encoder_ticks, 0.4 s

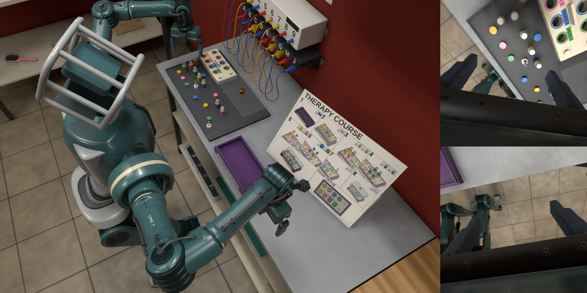R joints 18 118 -8 109 119 -92 13, 321 -453 1048, 0 0 -100, 0 -100 0, 110. L joints 118 63 -111 94 -78 94 -105, 462 367 974, -1 1 -100, 71 -70 -2, 110. Torso joints 320. Base. Camera 24 -713 1937, 27 49 -83, 87 -49 0
2252,3386,1961,3289,3398,999,2201,110,3385,2760,786,3119,1163,3114,854,110,320,0,0,2048

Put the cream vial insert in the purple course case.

2250,3386,1963,3290,3399,999,2202,110,3385,2761,786,3119,1163,3114,852,110,320,17,-45,2034
